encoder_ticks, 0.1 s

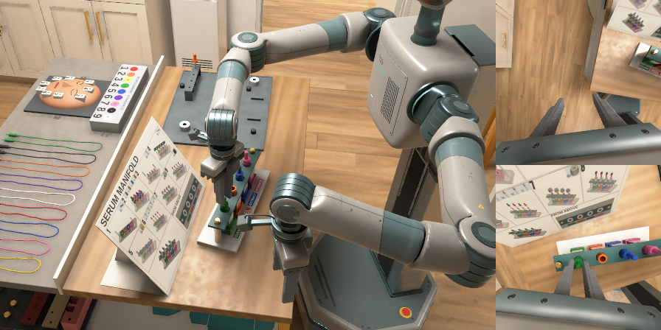R joints 90 -4 -90 69 -90 89 -59, 624 145 152, 0 0 -100, -74 -68 0, 22. L joints 104 70 -90 96 -84 103 -154, 554 520 277, 0 0 -100, 0 -100 0, 71. Torso joints 761. Base. Camera 754 1086 1181, -15 -71 -69, -98 19 2
3071,1997,1022,2838,1025,3065,1379,22,3235,2847,1027,3135,1094,3220,297,71,761,0,0,2048

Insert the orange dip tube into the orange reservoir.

3102,2053,1042,2900,1050,3093,1386,22,3235,2846,1027,3137,1094,3220,298,71,761,0,0,2048
